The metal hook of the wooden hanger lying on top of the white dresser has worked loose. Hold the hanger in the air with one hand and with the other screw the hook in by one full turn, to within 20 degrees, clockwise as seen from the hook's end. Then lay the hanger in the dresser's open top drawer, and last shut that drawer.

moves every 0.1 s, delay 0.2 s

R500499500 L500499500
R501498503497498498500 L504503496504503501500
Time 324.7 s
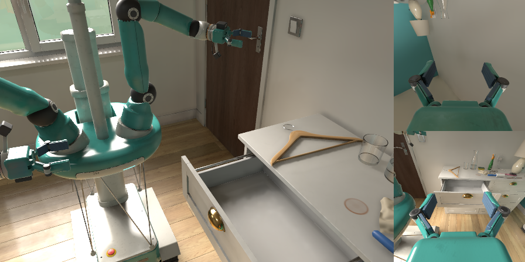C532 R418612399592507539540491409096e342577437 L547580541589507456545490589096e438551531

R503498507493495495500 L510510490511508504500
R506497511489492491500 L516518484518512506500
R508497514486490489500 L520523480523516508500
R508496515483489487500 L522527477526518508500
R508495516482488486500 L524530477527519508500
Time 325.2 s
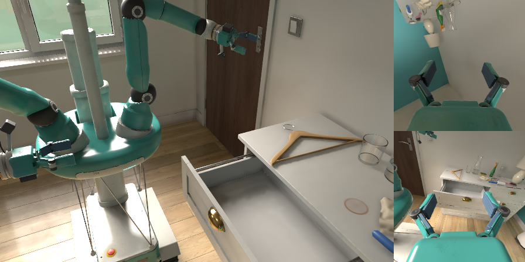C532 R420611403588503548547473416096e344578435 L553587535580526445560474575096e444551539

R508496517482488486500 L524532477528520508500
R509496517481488486500 L523533477528520507500
R509496517481488486500 L522534476528519506500
R508496517482488486500 L521536475528518506500
R508497517482488485500 L521536475529518506500
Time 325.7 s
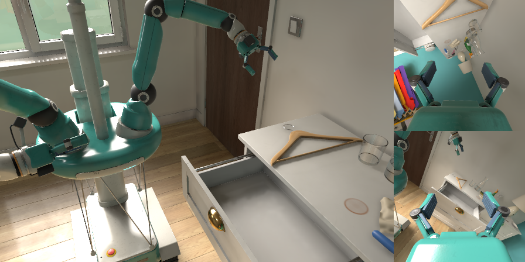C532 R425610411577501564551438440096e350580434 L565603523555562444583457534096e460554549

R508497517481487485500 L521536475529518505460
R508496517481487486500 L521536475529517505460
R508497517482488486500 L520536474529516505460
R508497516483488486500 L519535473529516504462
R508497515483488486500 L517534473528515503500
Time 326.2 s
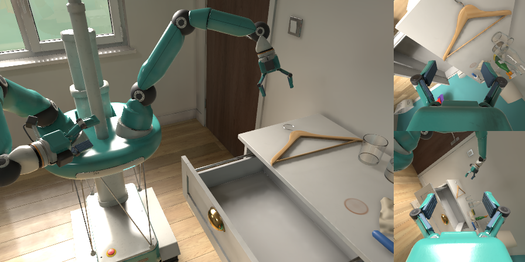C532 R429608420561508579539411478096e358581433 L577623509531590471591462482089e486564544

R507497515484489487500 L514531475526513503500
R507498513486490489500 L512527478524512502500
R506498511488492490500 L509523482521511502500
R505498510489493492500 L507520484517509501500
R503498508491494493500 L505516488514507501500
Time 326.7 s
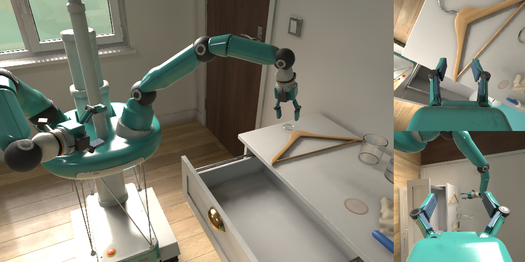C532 R433608428547519586517402512096e365580435 L585641495523597511583487446055e506583523

R503497507493494494500 L504512491511505500500
R502498504495496496500 L502507494507504500500
L501502498
hold
hold
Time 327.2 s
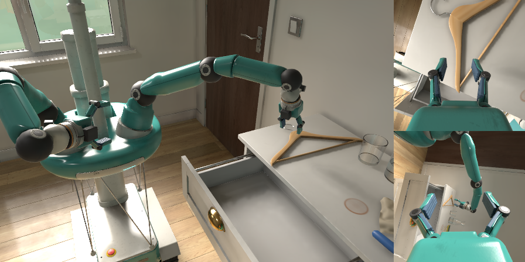C532 R435607431541526587505404526096e368579437 L587648489523593528577501436055e511598509

R500499501
hold
hold
hold
hold
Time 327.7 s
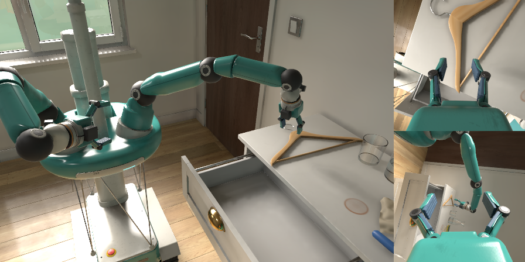C532 R435607431541526587505404526096e368579437 L587648489523593528577500436055e511598509

R499498501 L500498501
hold
hold
R500498501 L499498501
hold
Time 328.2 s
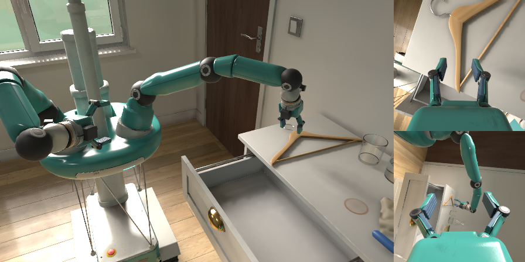C532 R435607431541526587505404526096e368579437 L587648489523593528577500436055e511598509

L500501501
L502512502
L503524504
L503531505
L502531505
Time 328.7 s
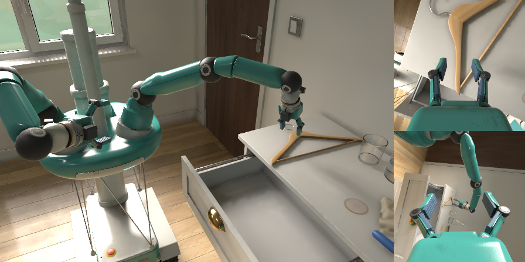C532 R435607431541526587505404526096e368579437 L587652490523593528576500436055e511598509

L501528503
L501524502
L500519501
L500512501
L499505501
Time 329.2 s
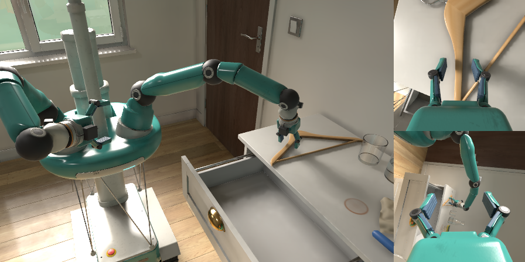C532 R435607431541526587505404526096e368579437 L588668492523593528577500436055e513601511

L500501501499499500500
L500499500
L500499500500500500460
L500499500500500500460
L500499500500500500460
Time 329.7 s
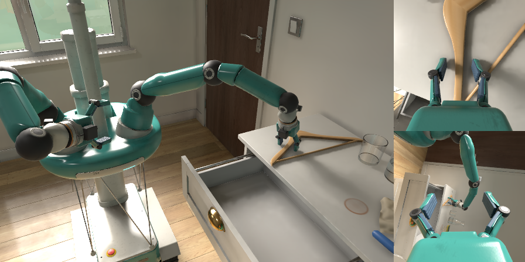C532 R435607431541526587505404526096e368579437 L588670492523593528577500436055e514602511

L500499501500500500460
L500500501500500500460
L500501500500500500466
hold
hold
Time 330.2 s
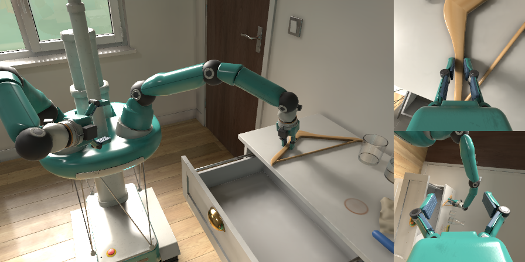C532 R435607431541526587505404526096e368579437 L588669492523593528577500436019e514602511

hold
hold
R501499505495497496500 L498493500500499500500
R502498510489494492500 L494485500500498501500
R503497515484492489500 L487474499499494502500
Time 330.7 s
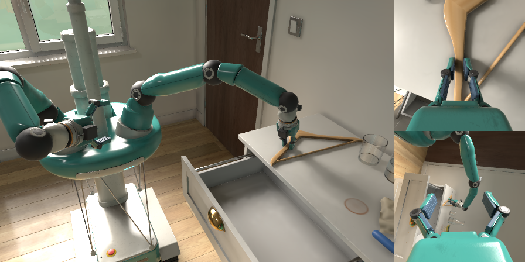C532 R435607431541526587504404527096e368579437 L588669492523593528577500436019e514602511

R503496517481490486500 L479469497499490503500
R504496518479489485500 L472468494498487505500
R505496518479489484500 L466468492498485507500
R505496518479488484500 L461468492498483508500
R504496518478488484500 L459470491498483509500
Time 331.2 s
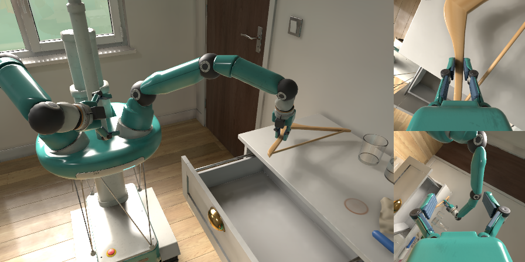C532 R437606440535545582475420554096e368573443 L578656489512595528587504450019e511595511

R505496517478488484500 L459472490498483509500
R506496517479488484500 L458472490499482509500
R506495516479488484500 L458473490499482510500
R505495516479489485500 L458474489499482510500
R505495515478489485500 L458476489498482511500
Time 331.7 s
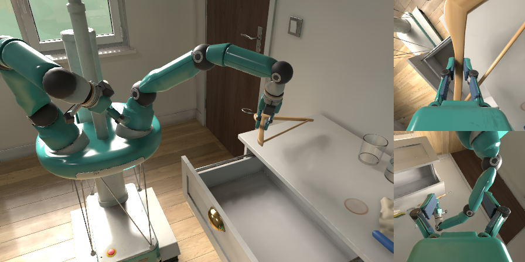C532 R440605449535565568442458570096e365564454 L556641484488596525596518480019e505587511

R505495515478488484500 L459478487498481511500
R506494515479487484500 L461480486497481512500
R506494515479488485500 L463483484496481512500
R506494514479488485500 L466485484496481512500
R506494514478488484460 L467487484495481513500
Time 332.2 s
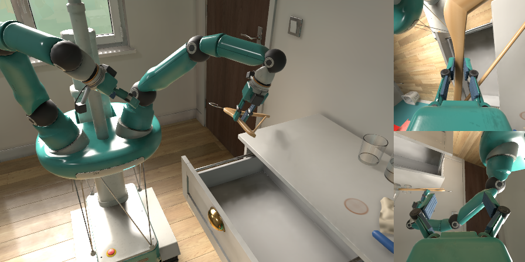C532 R444603457543577547421507561096e358557466 L535630477462592512592537512019e500580513

R506494514478488484460 L469488485494481514500
R506493515479488485460 L471489486494481514500
R506493515480488485460 L473489488494482514500
R506493514480488485463 L474489490495484513500
R505493513481489486500 L477490493495485512500
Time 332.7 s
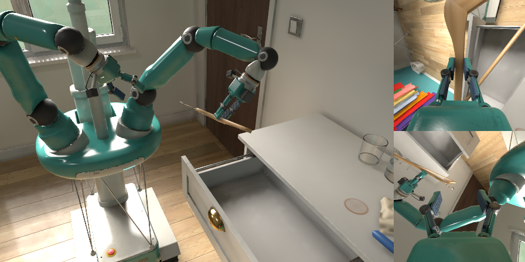C532 R448600465559577526419553526063e346554477 L516623468439578483569562538019e495572522

R505493512483490488500 L479491495496487511500
R504494511485492490500 L482492497496489510500
R504495509488493491500 L484493498497490509500
R503496507490494493500 L487494500498492507500
R502497506492495495500 L490495501499494505500
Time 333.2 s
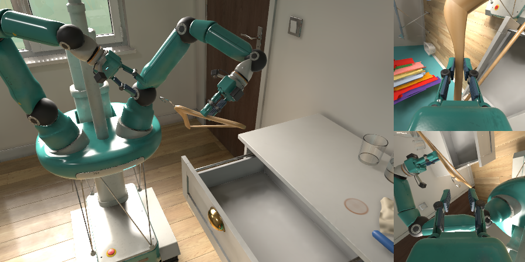C532 R450597471570570515430571495040e340553481 L506620465432564464547576545019e491568529

R501498504496498497500 L494496500499497503500
hold
R500498500500500499500 L500499500500500501500
hold
hold
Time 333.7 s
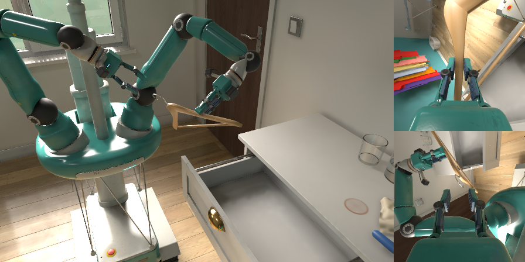C532 R451597473574566513435575485040e338553482 L502618465431559457539579547019e488565533

hold
R504504501492493499500
R510508503483486498500
R513510504479483498500
R512510503479482497500
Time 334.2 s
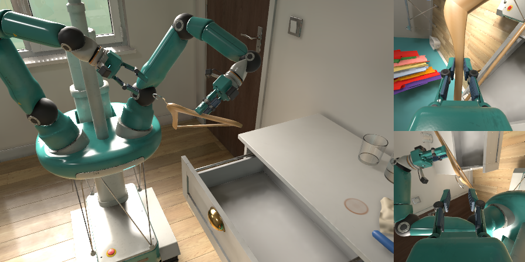C532 R452598473574566512438574474040e338553482 L503618465431558457538580547019e488565533

R511510502481483497500
R511510502483485498500
R512510503489490498500
R513511503495496499500
R513510503498499500500
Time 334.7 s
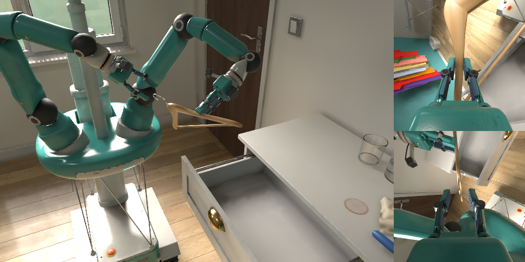C532 R459604474573567511455560434040e345553481 L503618465431558457538580547019e488565533

R511508503499500500460
R506505501
R501501500
hold
hold
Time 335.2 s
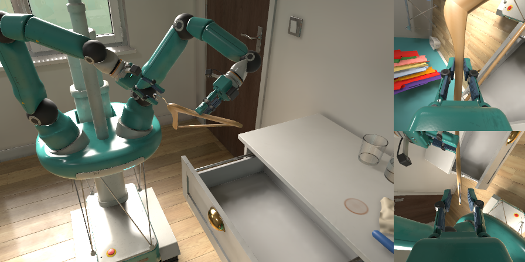C532 R464609475573567511457558431032e352553480 L503618465431558457538580547019e488565533

hold
hold
hold
hold
hold
